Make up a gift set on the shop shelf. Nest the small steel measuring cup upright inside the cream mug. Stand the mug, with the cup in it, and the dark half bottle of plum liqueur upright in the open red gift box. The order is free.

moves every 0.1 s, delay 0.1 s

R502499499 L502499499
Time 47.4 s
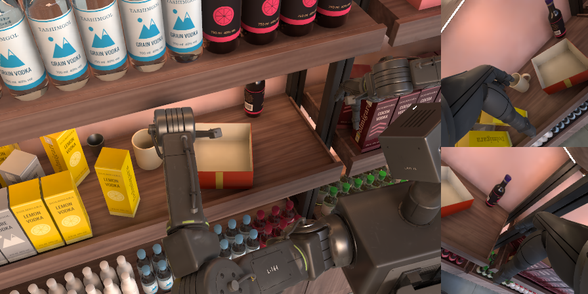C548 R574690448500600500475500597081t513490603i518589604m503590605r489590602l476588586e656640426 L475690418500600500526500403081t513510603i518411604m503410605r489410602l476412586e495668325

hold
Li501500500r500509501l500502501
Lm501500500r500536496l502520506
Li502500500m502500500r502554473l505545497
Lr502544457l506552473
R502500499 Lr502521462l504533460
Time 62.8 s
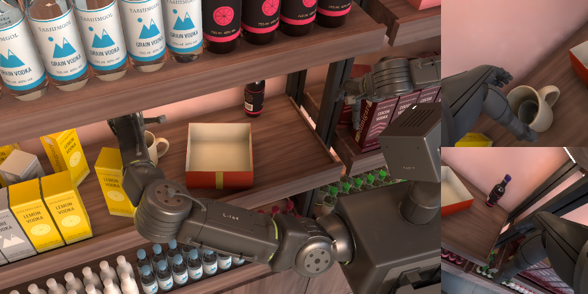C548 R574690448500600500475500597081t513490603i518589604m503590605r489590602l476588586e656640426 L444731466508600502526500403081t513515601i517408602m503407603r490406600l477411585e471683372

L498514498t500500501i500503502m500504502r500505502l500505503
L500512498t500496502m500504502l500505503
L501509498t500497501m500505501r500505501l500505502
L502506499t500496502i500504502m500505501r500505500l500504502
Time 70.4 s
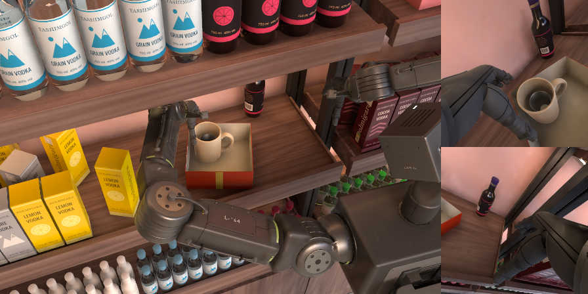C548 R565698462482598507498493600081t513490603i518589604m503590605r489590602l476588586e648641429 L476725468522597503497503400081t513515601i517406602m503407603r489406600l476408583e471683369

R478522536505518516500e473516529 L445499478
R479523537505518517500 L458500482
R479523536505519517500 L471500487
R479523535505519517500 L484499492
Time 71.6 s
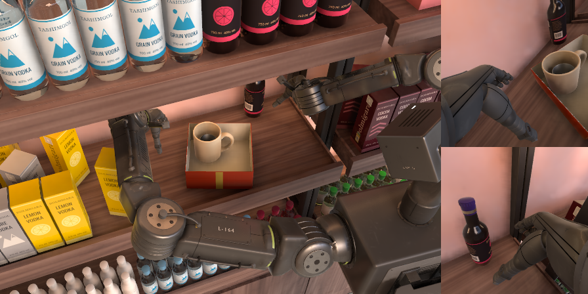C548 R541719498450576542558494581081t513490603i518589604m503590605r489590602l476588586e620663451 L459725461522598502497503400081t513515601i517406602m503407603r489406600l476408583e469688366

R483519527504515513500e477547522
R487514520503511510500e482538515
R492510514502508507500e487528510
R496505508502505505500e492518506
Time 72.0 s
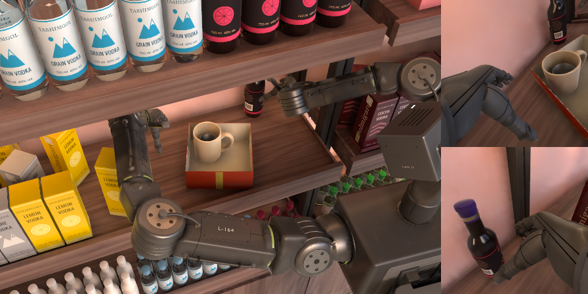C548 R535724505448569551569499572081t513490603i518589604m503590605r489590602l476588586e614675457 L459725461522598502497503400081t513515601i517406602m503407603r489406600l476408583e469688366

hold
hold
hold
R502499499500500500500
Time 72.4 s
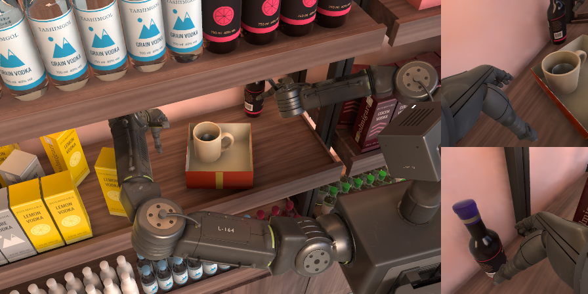C548 R535725507448567553571500570081t513490603i518589604m503590605r489590602l476588586e613677458 L459725461522598502497503400081t513515601i517406602m503407603r489406600l476408583e469688366

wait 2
R500500501
R497502504t500502501i500498501m500497500r500497500l500498501e495510502
R493504508t500503501m500499500r500495500l500497502e491518504
R488507512t500513503i500494502m500497501e488526505
R485508516t500503501i500497501m500497500e484530504
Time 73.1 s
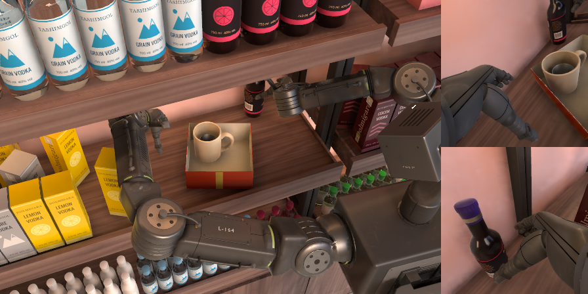C548 R533725508448567553571500570081t513492604i518587605m503588605r490586602l476586587e611681459 L459725461522598502497503400081t513515601i517406602m503407603r489406600l476408583e469688366

R482509518t500508502i500496501r500497500l500497502e481532501
R484508517t500498499i500501500m500500499r500498500l500499501e481531500
R486506515t500501499i500498499m500496500r500495500l500497502e483527498
R491504511i500498499m500495500r500495500l500497502e486524499 L502498498
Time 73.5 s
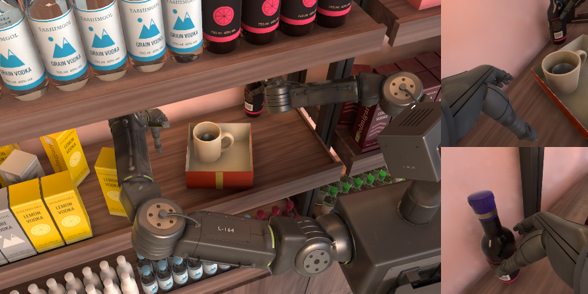C548 R527728514448567552571500570074t513498606i518584606m503586605r490583602l476583588e606690459 L459725461522598502497503400081t513515601i517406602m503407603r489406600l476408583e469688366

R494502507t500502499i500497499m500495500r500495500l500496502e490517498
Rt500504500i500496500m500495500r500495500l501496502e493512499
R500500501t500505500i500494500m500495500r500495500l501495502
Rt500505500i500494500m500495500r500495500
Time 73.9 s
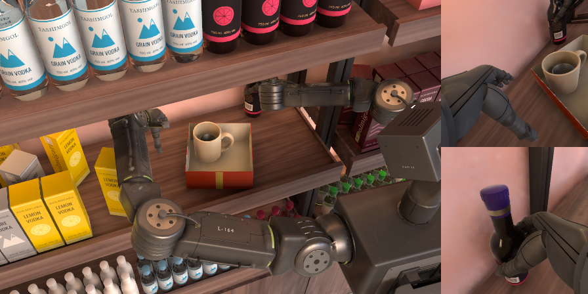C548 R525729517448567553571500570066t513501605i518579605m503579605r490577602l477578591e604694459 L459725461522598502497503400081t513515601i517406602m503407603r489406600l476408583e469688366

Rt500504500i500495500m500495500r500495500l500496501
Rt500505500i500494500m500495500r500495500l500495500
Rt500499500i500494500m500495500r500495500
Rt500505500i500498500m500499500r500497500l500497500
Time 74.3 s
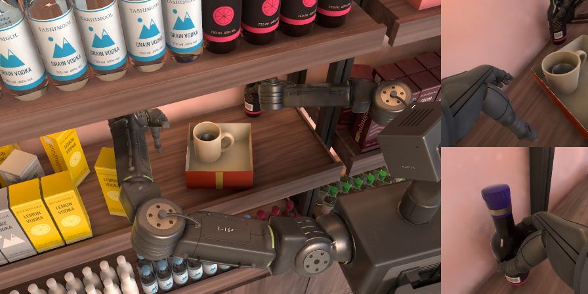C548 R525729517448567553571500570057t513504604i518573605m503574605r490570602l477572592e604695459 L459725461522598502497503400081t513515601i517406602m503407603r489406600l476408583e469688366

Rt501517499i500493500m500497500
Rt502530496i500488499m500495499
Rt502533495i500485499m500492499r500496500
Rt502532494i499483498m500490498
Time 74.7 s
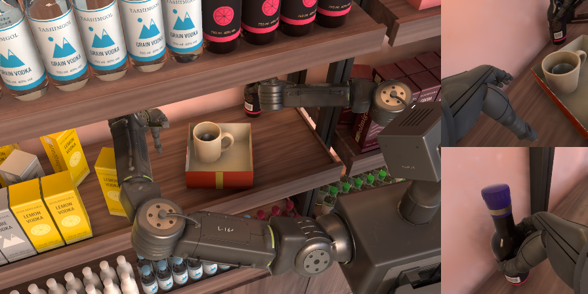C548 R525729517448567553571500570054t513506605i518572605m503574605r490569602l477570592e604695459 L459725461522598502497503400081t513515601i517406602m503407603r489406600l476408583e469688366

Ri499482498m500489499l500498500
Rr500495499
hold
R503499499
R504498498
R504498498500500500500
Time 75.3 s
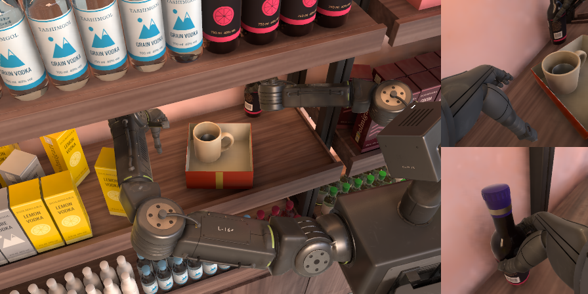C548 R525729517448567553571500570054t513506605i517572605m503573605r489568602l477568592e604695459 L459725461522598502497503400081t513515601i517406602m503407603r489406600l476408583e469688366

hold
hold
R502496498
R503492497500499500500
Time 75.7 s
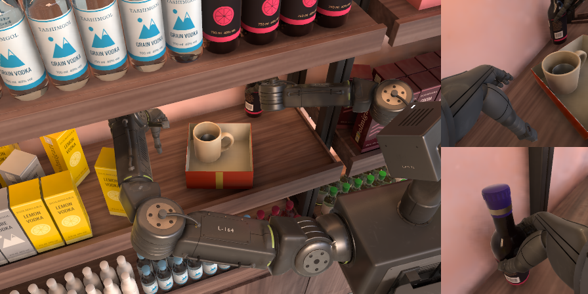C548 R525729516448567553571500570054t513506605i517572605m503573605r489568602l477568592e605694459 L459725461522598502497503400081t513515601i517406602m503407603r489406600l476408583e469688366

R504485493500497500500
R506477487500495500500e512481501
R509469475500490501500e522472504
R513463464500486501500e531468506
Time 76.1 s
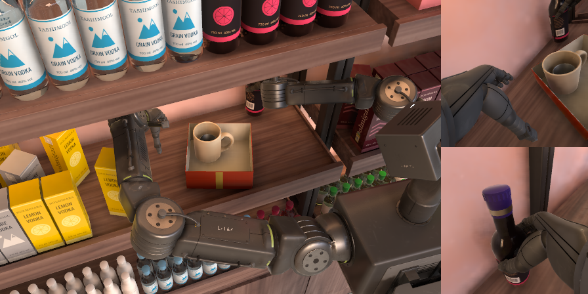C548 R526724514445567550568500574054t512506605i517572605m503573606r489568602l477568592e608690460 L459725462522598502497503400081t513515601i517406602m503407603r489406600l476408583e469688366

R516459455500482500500e539461504
R517459449500479500500e540452496
R513463445500478500500e536450490
R508468443500478500500e529459488
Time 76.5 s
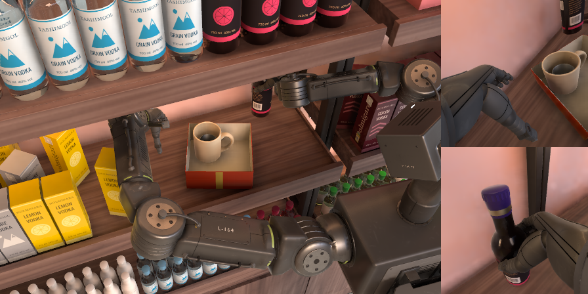C548 R530712499436567538551500586054t512506605i517572605m503573606r489568602l477568592e621676460 L459725461522598502497503400081t513515601i517406602m503407603r489406600l476408583e469688366

R498475442500480500500e516472489
R488481442500481500500e504482490
R478488442499483500500e490490490
R470493441499484500500
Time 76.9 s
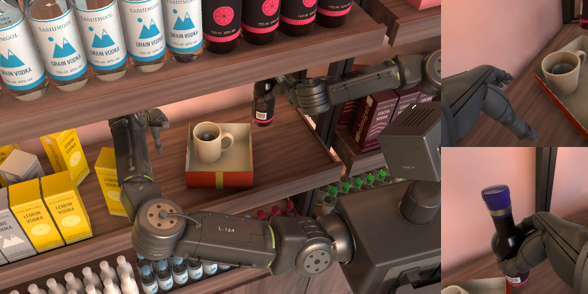C548 R527706481429567524532500595054t512506605i517572605m503573606r489568602l477568592e624668457 L459725461522598502497503400081t513515601i517406602m503407603r489406600l476408583e469688366

R466496441500485500500
R466496442500486500500
R469496447500487500500
R473497454500489500500
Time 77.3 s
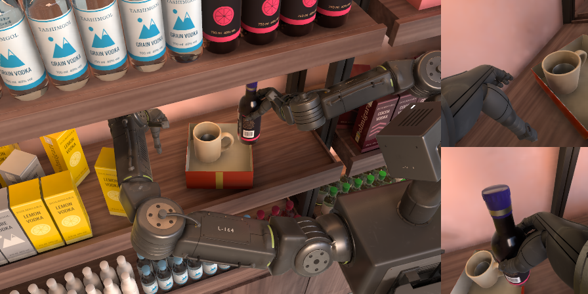C548 R515706463427567513517500598054t512506605i517572605m503573606r489568602l477568592e616668453 L459725461522598502497503400081t513515601i517406602m503407603r489406600l476408583e469688366

R480497465500491500500
R487498475
R494498485500496501500
hold
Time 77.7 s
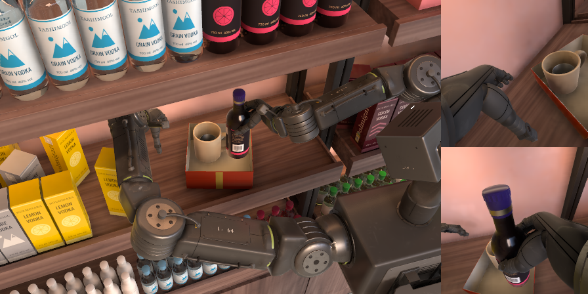C548 R509706454426567508510500600054t512506605i517572605m503573606r489568602l477568592e611668451 L459725461522598502497503400081t513515601i517406602m503407603r489406600l476408583e469688366

hold
hold
R502498498500500500500
hold
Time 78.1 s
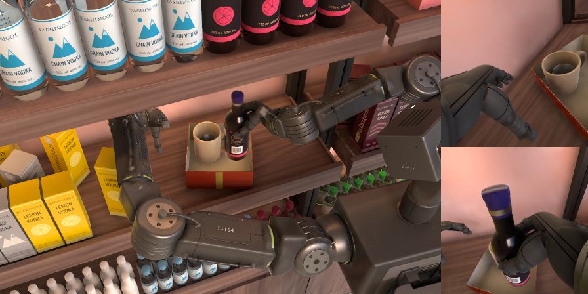C548 R509706453426567507509500600054t512506605i517572605m503573606r489568602l477568592e611668451 L459725461522598502497503400081t513515601i517406602m503407603r489406600l476408583e469688366

L502499498
R502499499
R501502500t501532493m501490498r501495500
R501509500
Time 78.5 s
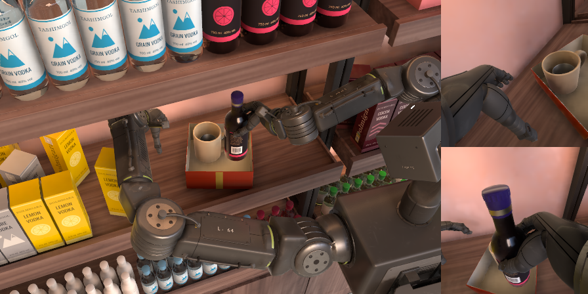C548 R509706453426567507509500600054t512506605i517572605m503573606r489568602l477568592e610669451 L459725461522598502497503400081t513515601i517406602m503407603r489406600l476408583e469688366

R500516499
R501525499
R501532499t504531494m500489498e491526511
R502535499e491530513
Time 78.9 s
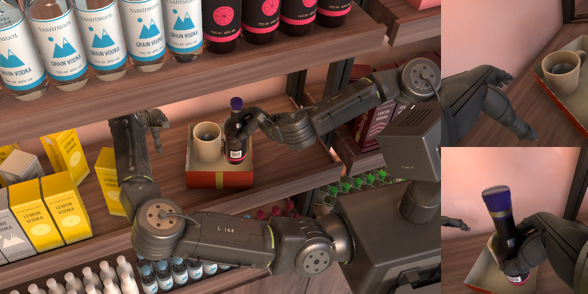C548 R508713453426567507509500600054t510506604i517572605m503573605r489569602l477568592e609672452 L459725461522598502497503400081t513515601i517406602m503407603r489406600l476408583e469688366

R502535499e491534514
R502531499e492533512
R502526498
R503519498
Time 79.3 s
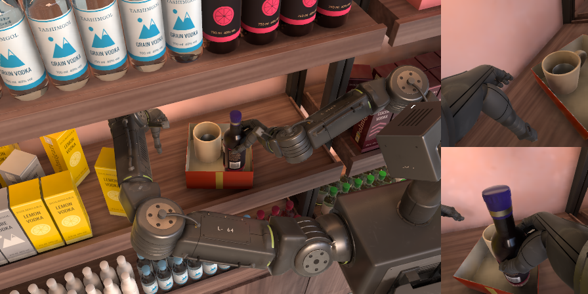C548 R508724454426567507509500600054t511506605i517572605m503573605r489569602l477568592e606682456 L459725461522598502497503400081t513515601i517406602m503407603r489406600l476408583e469688366

R503513498
R503508498
R502505499t503524497i500487499m501492499r501496500e498511503
Rt501508500i500495500m500497500r500499500
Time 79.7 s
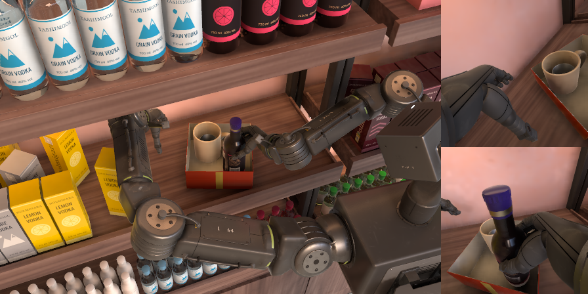C548 R508728453426567507509500600054t512506605i517572605m503573605r489569602l477568592e606686457 L459725461522598502497503400081t513515601i517406602m503407603r489406600l476408583e469688366

Rt500499500i500501500m500501500r500501500l500501500
Rt499499500r500502500l500502500
Rt499499500i500502500m500502500r500503500l500503500
Rt499499500i500502500m500503500r500503500
Rt499494499i500506500m500506500r500507500l500504500
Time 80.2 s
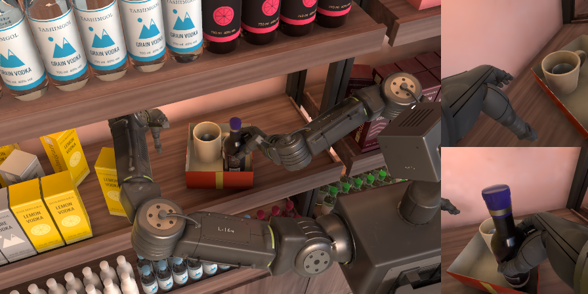C548 R508728453426567507509500600059t512503605i517574605m503576605r489571602l477571592e606687458 L459725461522598502497503400081t513515601i517406602m503407603r489406600l476408583e469688366

Rt500490499i500510500m500510500r500512500l500510497
Rt501488499i500513499m500512500r500515500l500513496
Ri500508500l500510496
Rt501497500m501503500
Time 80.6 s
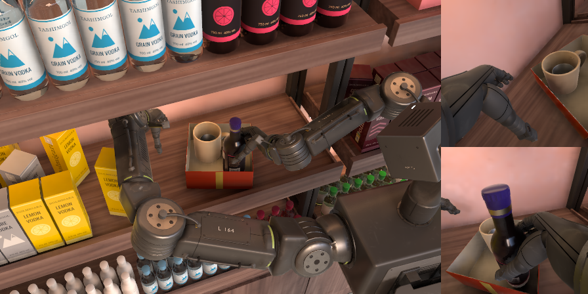C548 R508728453426567507509500600081t512491604i517588605m503588606r489587603l477583588e606687458 L459725461522598502497503400081t513515601i517406602m503407603r489406600l476408583e469688366

Rl500503498
Rl500502499
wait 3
R504499499
R507498498
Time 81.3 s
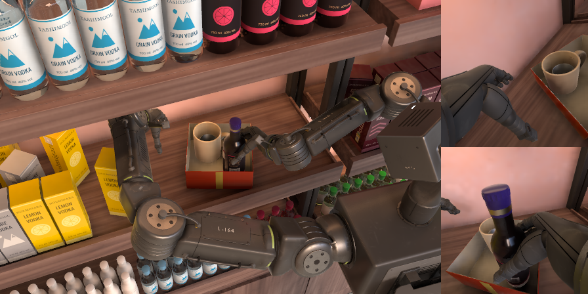C548 R508728453426567507509500600081t512491604i517586605m504588606r489588603l477586587e606687458 L459725461522598502497503400081t513515601i517406602m503407603r489406600l476408583e469688366

R513495498
R519493497
R528490497
R535487497499500500500
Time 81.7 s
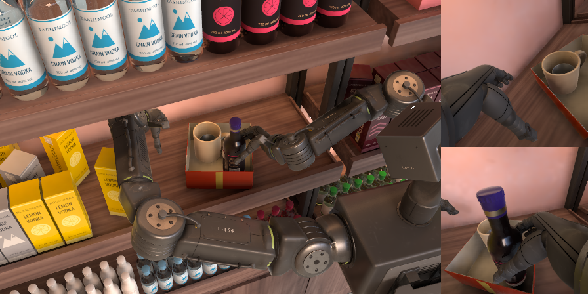C548 R512727453426567507509500600081t512491604i517586605m504588606r489588603l477586587e610686460 L459725461522598502497503400081t513515601i517406602m503407603r489406600l476408583e469688366

R542485496e532481508
R547484496e536469502
R547485495e537459495
R544486495e534456489
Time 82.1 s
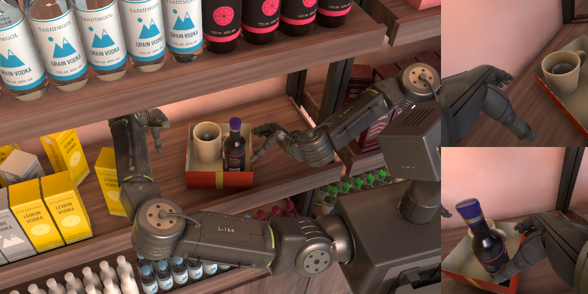C548 R524723452426567506509501600081t512491604i517586605m504588606r489588603l477586587e620678461 L459725461522598502497503400081t513515601i517406602m503407603r489406600l476408583e469688366

R535490495e527463488
R525493495e519472489
R516496497
R508498498501500500500
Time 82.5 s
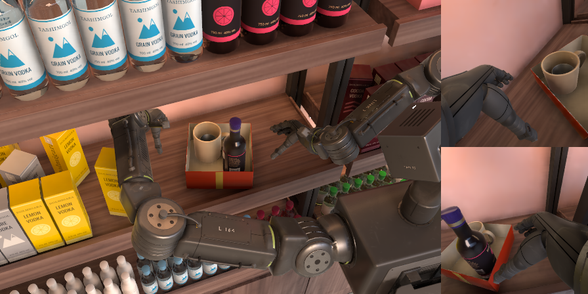C548 R535720451426567506509501600081t512491604i517586605m504588606r489588603l477586587e628668458 L459725461522598502497503400081t513515601i517406602m503407603r489406600l476408583e469688366

hold
hold
R502499499
hold
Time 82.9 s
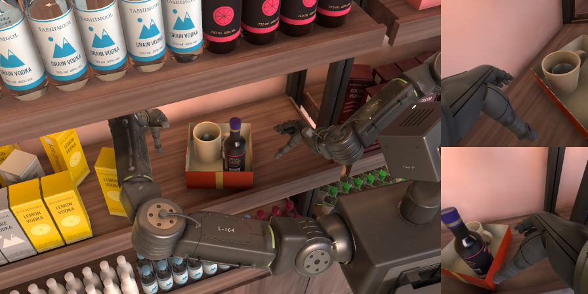C548 R535720451426567507509500600081t512491604i517586605m504588606r489588603l477586587e628667458 L459725461522598502497503400081t513515601i517406602m503407603r489406600l476408583e469688366

hold
hold
hold
hold
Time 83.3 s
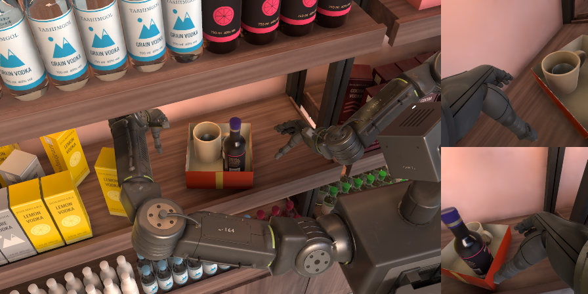C548 R536719451426567507509500600081t512491604i517586605m504588606r489588603l477586587e628667458 L459725461522598502497503400081t513515601i517406602m503407603r489406600l476408583e469688366

hold
hold
hold
hold
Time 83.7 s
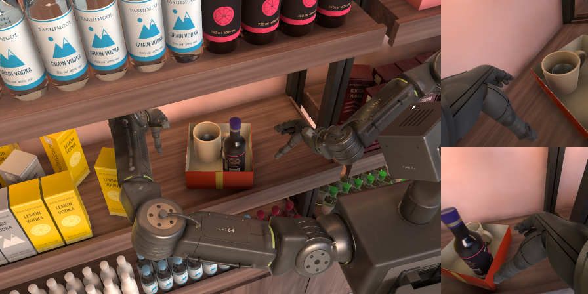C548 R536719451426567507509500600081t512491604i517586605m504588606r489588603l477586587e628667458 L459725461522598502497503400081t513515601i517406602m503407603r489406600l476408583e469688366

done
